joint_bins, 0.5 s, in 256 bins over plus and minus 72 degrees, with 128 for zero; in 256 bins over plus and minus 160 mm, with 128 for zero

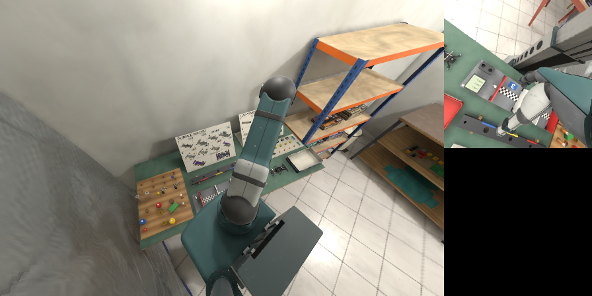R joints 63 46 132 7 143, 217 -297 210, 51 -21 -84, -74 40 -55, 96, tips 15 -12 123, 24 106 124, 6 107 125. Torso joints 910. Base. Camera -4 125 1053, 45 -38 -81, -65 -76 0

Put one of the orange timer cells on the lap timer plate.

121 119 138 122 111 150 128 149 130 128 108 129 128 110 128 128 128 128 128
